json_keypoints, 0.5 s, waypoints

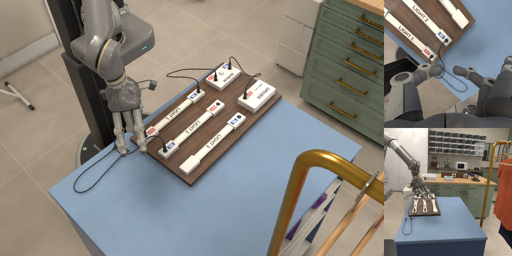R 483 -198 1065, 15 13 -98, 69 -72 1, 21, tips 0 -24 158, 30 124 157, 0 21 160, -30 124 157. Base. Camera 1172 -620 1988, -46 43 -77, 72 70 -3
{"arm": {"points": [465.2, -213.8, 1182.1, 469.1, -182.9, 1064.4, 497.6, -212.7, 1064.7], "thumb": [0.0, -23.5, 157.7], "index": [30.3, 124.5, 157.2], "middle": [0.0, 21.0, 159.8], "ring": [-30.3, 124.5, 156.6]}, "base": [0.0, 0.0, 0.000]}

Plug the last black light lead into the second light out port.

{"arm": {"points": [459.1, -207.0, 1184.4, 464.2, -182.5, 1065.3, 482.6, -219.6, 1065.6], "thumb": [0.0, -23.7, 157.6], "index": [30.3, 124.4, 157.7], "middle": [0.0, 21.7, 159.9], "ring": [-30.3, 124.0, 157.2]}, "base": [0.2, 0.0, 0.000]}
